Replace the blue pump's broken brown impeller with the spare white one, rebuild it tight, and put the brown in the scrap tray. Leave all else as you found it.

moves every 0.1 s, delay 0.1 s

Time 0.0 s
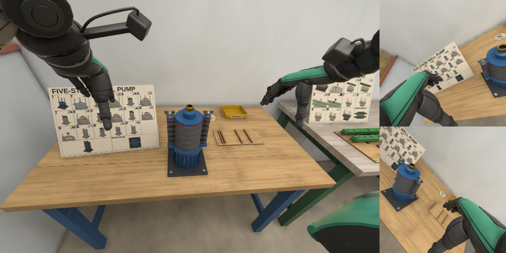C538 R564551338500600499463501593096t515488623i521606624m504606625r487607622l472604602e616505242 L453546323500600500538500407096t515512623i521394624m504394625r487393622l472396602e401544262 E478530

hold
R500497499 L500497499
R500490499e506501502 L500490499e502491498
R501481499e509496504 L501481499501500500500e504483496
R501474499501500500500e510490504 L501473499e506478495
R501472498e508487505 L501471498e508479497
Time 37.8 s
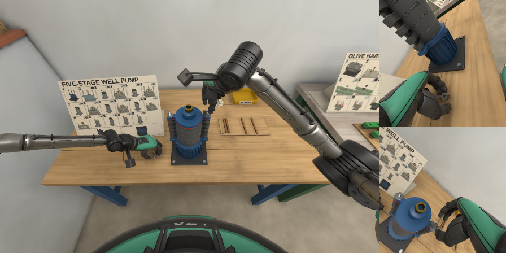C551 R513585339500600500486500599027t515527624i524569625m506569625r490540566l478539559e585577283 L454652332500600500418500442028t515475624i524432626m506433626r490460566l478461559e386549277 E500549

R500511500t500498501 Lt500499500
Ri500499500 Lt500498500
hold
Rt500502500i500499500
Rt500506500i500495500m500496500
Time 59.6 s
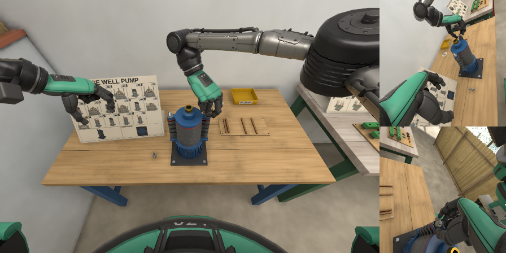C551 R513589340500600500572500431024t514528624i524567625m506566625r490542559l478541554e557526306 L429577326500600500429501429061t515491625i524415626m506416625r490460566l478461559e369533237 E500549

Rr499501503l500500503
Ri499500500r500500502l500500502
Rr500500502
hold
Rr500499501l500500501
R500495500r500499501e499492499
R500489500500501500500t501499500m500501500e498488499
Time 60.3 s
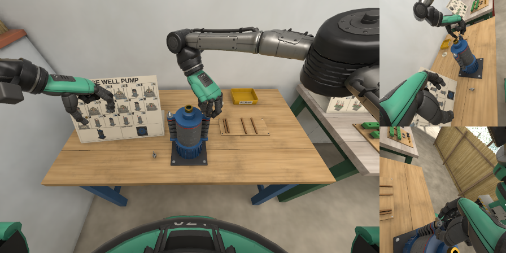C551 R513589340500600500572500431024t514527624i523567625m506567625r490541565l478540558e557526306 L429577326500600500429501429061t515491625i524415626m506416625r490460566l478461559e369533237 E500549

R500485500500510500500r500500501e499489499
R500486499500523500500r500500501l501499501e503495499
R500490500500537500500e508501499
R500496500500546501500e515506500
R501500500500551501500e524508499
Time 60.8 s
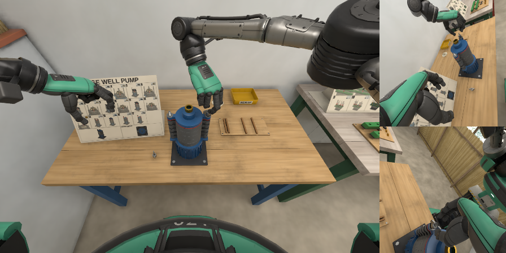C551 R513583340500600500549500413026t515526624i523567625m506567625r490540566l479539560e558522306 L429576326500600500429501429061t515491625i524415626m506416625r490460566l478461559e369533237 E500549

R502500500500553501500e532505497
R501500499499554501500
R501500499499554501500e543498489
R501500499500553501500
R501499500500553501500
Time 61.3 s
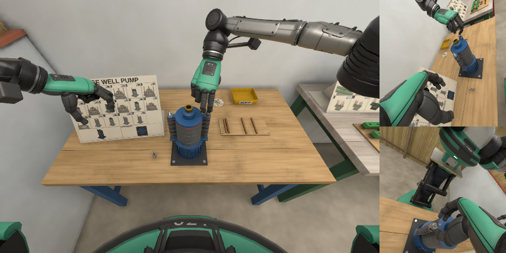C551 R513583340501600500452500412026t515526624i523567625m506567625r490540566l479539560e578524302 L429576326501600500429501429061t515491625i524415626m506416625r490460566l478461559e369533237 E500549

R500500499500553501500e547494477
R500500500500553501500
R500500499501553501500e538484472
R501500499501553501500
R500499499501550501500
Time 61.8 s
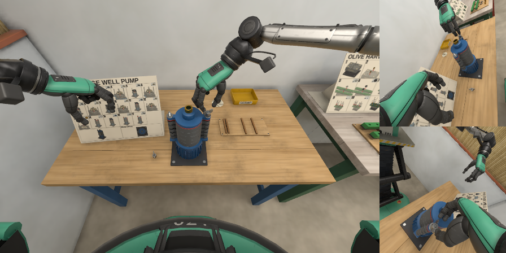C551 R513583339501600500401501486026t515526624i523567625m506567625r490540566l479539560e598518289 L429576326500600500429500429061t515491625i524415626m506416625r490460566l478461559e369533237 E500549

R499498499501546502500e511467479
R499499498501542501500
R499499498500536501500
R499501499500532500500e482461492
R500501500500529500500e483472496
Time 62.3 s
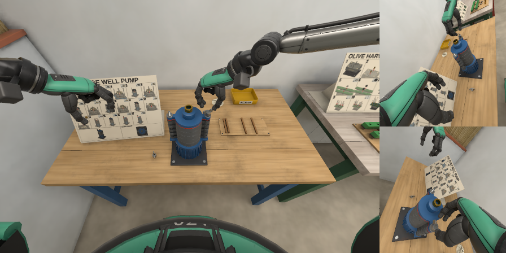C551 R513583339500600500417500556026t515526624i523567625m506567625r490540566l479539560e597500282 L429576326500600500429501429061t515491625i524415626m506416625r490460566l478461559e369533237 E500549

R500506500500525500500e490489501
R500512499500519500500e497505506
R500516499500512500500e500514509
R500514501i500499500m500498500e503514507
R500509501t500504500i500495500m500495500e503509504
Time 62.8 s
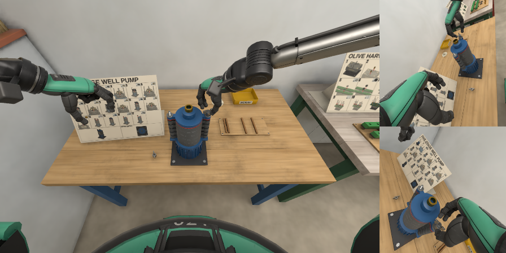C551 R513587339500600500440500580026t515526624i523567625m506567625r490540566l479539560e595499283 L429576326500600500429500429061t515491625i524415626m506416625r490460566l478461559e369533237 E500549

Rm500495500
Ri500495500m500495500
R500499499t500503500i500495500m500495500
Rt500503500i500495500m500495500
Ri500495500m500494500
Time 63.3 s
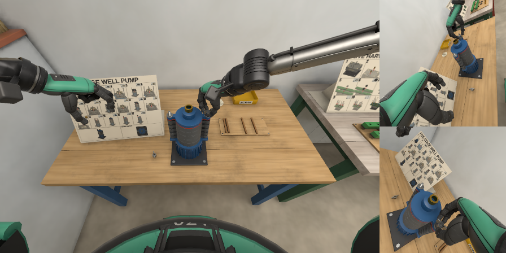C551 R513590339500600500441500581015t515530624i523561625m506561626r490540566l479539560e595501285 L429576326500600500429501429061t515491625i524415626m506416625r490460566l478461559e369533237 E500549

Rt500499500i500495500m500499499
Rt500502499i500499499m500497498
Rt500509497i499497498m500495497r500500498l500501498
Rt501514496i499496498m500493497r500500497l501500497
Rt501512497l501500497
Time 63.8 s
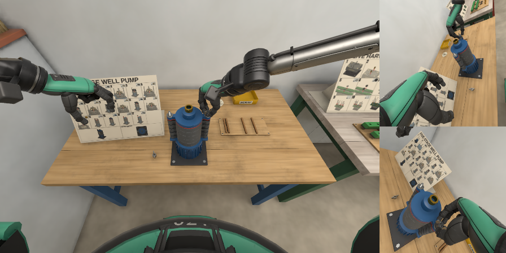C551 R513590339500600500441500581011t515532624i523557625m506559625r490540565l479539559e595501284 L429576326500600500429501429061t515491625i524415626m506416625r490460566l478461559e369533237 E500549

Rr500500497l501500497
Rr500500497
Rl500500498
R500500500500499500500r500500497l500500498
R500500500500490500500
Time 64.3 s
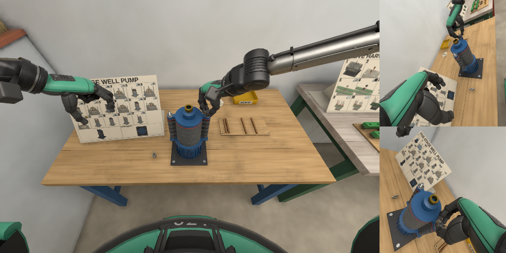C551 R513590339500600500441500581010t515533624i524556625m507559625r491540561l479539555e595501284 L429576326500600500429501429061t515491625i524415626m506416625r490460566l478461559e369533237 E500549

R501500500500479500500r500500497l500501498
R501499500500472500500e513518499
R501499501500470500500t501512496i499495498m499493497r499501498l500501498e519535502
R502500501500468500500t502514496i499494498m499492497
R502500501501464500500t502516495i499493497m499491496l500501499
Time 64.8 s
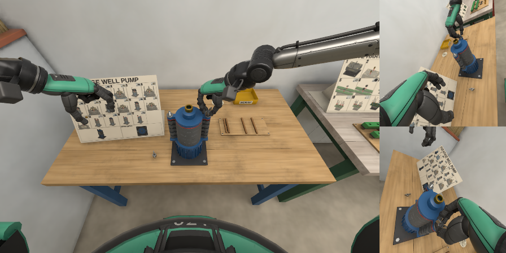C551 R513590339500600500414501551010t515533624i524556625m506559625r490541557l479540552e601512285 L429576326501600500429501429061t515491625i524415626m506416625r490460566l478461559e369533237 E500549

R501501500501462500500r500501499
R501501501500457500500t501515495l500501499
R501500501500448499500r500502499e479525522
R501500501500440500500e464517529
R500500501500436500500
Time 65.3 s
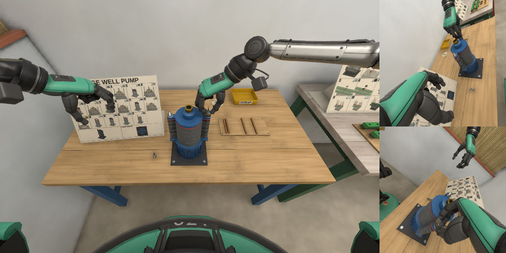C551 R514589339500600500401500488009t516534624i524557625m506558625r490542556l478542551e598524291 L429576326500600500429501429061t515491625i524415626m506416625r490460566l478461559e369533237 E500549

R500500501500435499500
R499502500500435499500e442507526
R499500501500436498500
R499499501501436498500e445496515
R499499500501435498500
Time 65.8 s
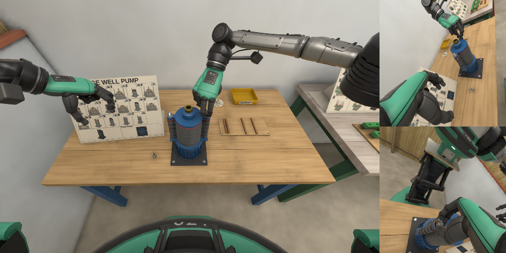C551 R514590339498600500468499405009t516534624i524556625m506558625r490543556l478542551e573530304 L429577326500600500429500429061t515491625i524415626m506416625r490460566l478461559e369533237 E500549

R499498499501435498500e462490505
R499498499501445498500
R499497500501467498500
R499496500t499515495m500492497
hold
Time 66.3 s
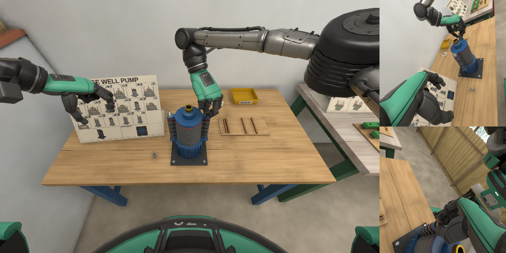C551 R514589339499600499557500418009t517533624i524556625m506558625r490543556l478542551e558526306 L429576326500600500429500429061t515491625i524415626m506416625r490460566l478461559e369533237 E500549

hold
hold
R499498500 L508501502
R500496500 L518503506
R500491501 L533505511499500501500
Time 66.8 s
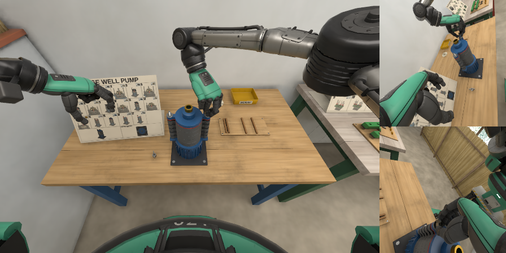C551 R513588340500600500559500419009t516534624i524556625m506558626r490543556l478542551e558526306 L430576326500600500429501429061t515491625i524415626m506416625r490460566l478461559e369533238 E500549

R501485501500501500500e498490500 L545505514
R506481501500505500500t499509497i498496499m500493497e503486499 L555504515
R513481500500511500500t500509497e511486498 L559502514
R526487500500521500500e526492496 L561501512
R537493500500530500500e539498493 L562499511
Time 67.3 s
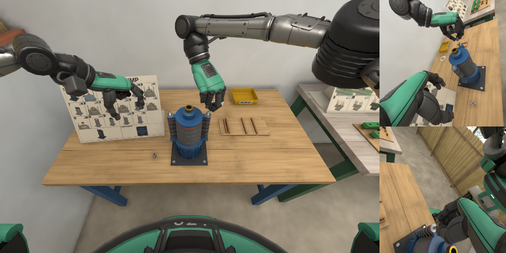C551 R516581340500600500553500415010t515533624i523556625m507559626r490543556l478542551e560521305 L453579333499600499429499429061t515491625i524415626m506416625r490460566l478461559e374530259 E500549

R545499500500537500500t501511497e547500490 L562498511
R548501499499540500500t500510497e551503485 L562497511
R548503499499541500500t501511497e551503481 L559498510
R545505499500541501500t500510497e549506479 L554499509
R536511500500542501500e544506477 L542498507
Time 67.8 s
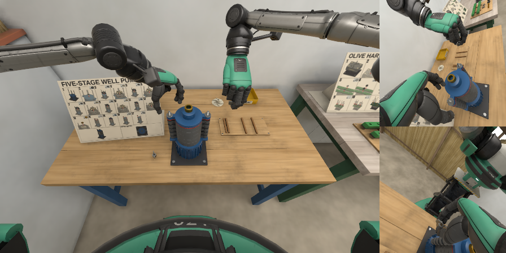C551 R539581340500600500486500401010t515533624i523556625m507559626r490543556l478542551e587521297 L487578339499600499429499429061t515491625i524415626m506416625r490460566l478461559e394525288 E500549

R526520499500541500500t501512496i499495498m499492496e537509478 L528499505
R511532499499541500500t501511497e530513480 L513499502
R499540500500541500500t501513496e525515482 L503499501
R493545500500541501500t501515495i499495498m499491496e522516483
R492546500501541501500i499494498e521515482
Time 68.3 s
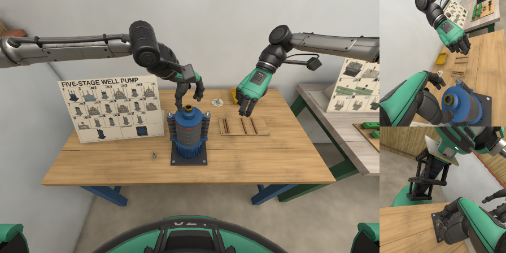C551 R547595340500600499423500436009t515533624i523556625m506558626r490543556l478542551e602528287 L497578341500600499429499429061t515491625i524415626m506416625r490460566l478461559e400525293 E500549

R492547499501541500500t501516495e520515481
R492547500501541500500e517513482
R492547500501541501500e512512487
R491546500501541501500e509508489
R491547500501541500500e504509495
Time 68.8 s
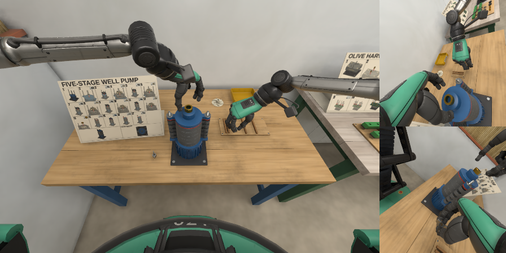C551 R543617340500600499400500496008t516534624i524556625m505558626r490543556l478542551e608533281 L497578341500600500429499429061t515491625i524415626m506416625r490460566l478461559e400525293 E500549

R492547500501539500500e499509501
R493544499502532500500e493509508
R494539499502523500500e489507512
R495533500502512501500e489511511
R498529500501504500500e492517506
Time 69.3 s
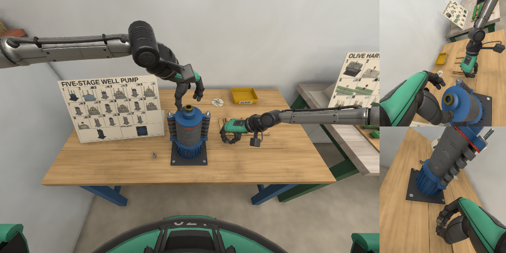C551 R540639340500600499416501554008t516534624i524556625m505558626r490543556l478542551e607537282 L497578341500600499429499429061t515491625i524415626m506416625r490460566l478461559e400525293 E500549

R500522500t500515495m500490495e495517502
R500514500e497514500
R500507501501500500500t500512496i499495498m500491496
Rt500510498i499496499m500492497
Rt500510497
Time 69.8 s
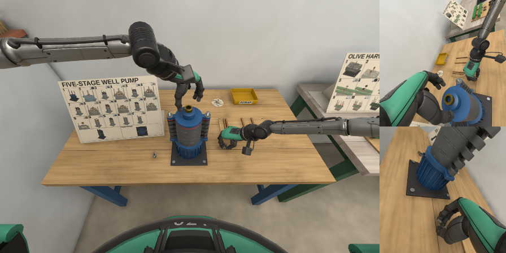C551 R539650340500600500418500557008t516534624i524556625m506558626r490543556l478542551e605545284 L497578341500600500429499429061t515491625i524415626m506416625r490460566l478461559e400525293 E500549

hold
hold
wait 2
L500499499
hold
hold
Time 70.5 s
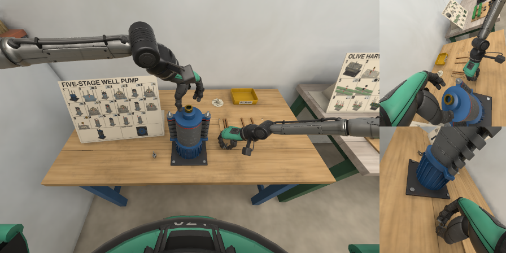C551 R540650340500600500418500557009t515533624i523556625m506558626r490543556l478542551e605545284 L497578340500600499429499429061t515491625i524415626m506416625r490460566l478461559e400525293 E500549

hold
R500501500
R500503500
R500505500e501508497
R500505500e501509497
R501506499e501508497
R500506500
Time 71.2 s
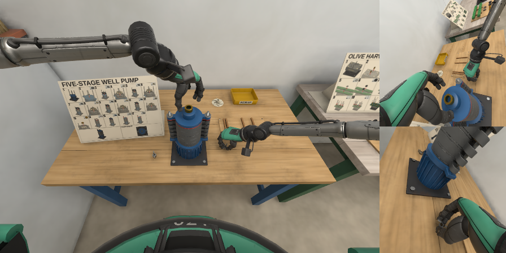C551 R540652340500600500418500557009t515533624i523556625m506558626r490543556l478542551e605548283 L497578340500600499429499429061t515491625i524415626m506416625r490460566l478461559e400525293 E500549

R500506499
R500499500t500512496m500492496
Rt500514495i499496498
hold
hold
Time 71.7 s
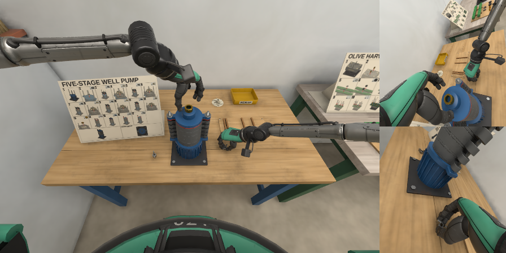C551 R540652340500600500418500557009t515533624i523555625m506558626r490543556l478542551e605548283 L497578340500600499429499429061t515491625i524415626m506416625r490460566l478461559e400525293 E500549

Rt500513496m500491496
hold
Rt500512497i499496499m500492497
Rt500505499i500498500m500496499
R500500500t500500499i500501500m499500500
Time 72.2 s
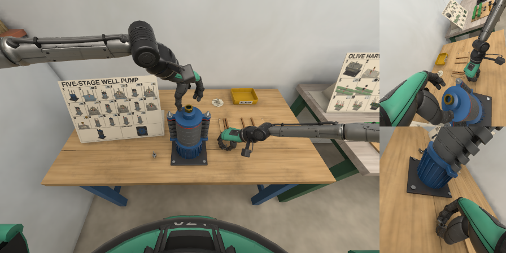C551 R540652340500600500418500557009t515533624i523555625m507558626r490543556l478542551e605548283 L497578340500600499429499429061t515491625i524415626m506416625r490460566l478461559e400525293 E500549

Rt500499500m499501500
Rt500499500i500502500m500502500
Rt500498500i500503500m500502500
Rt500497500i500504500m500504500
Rt500494500i500508500m500507499r500500503l500498504
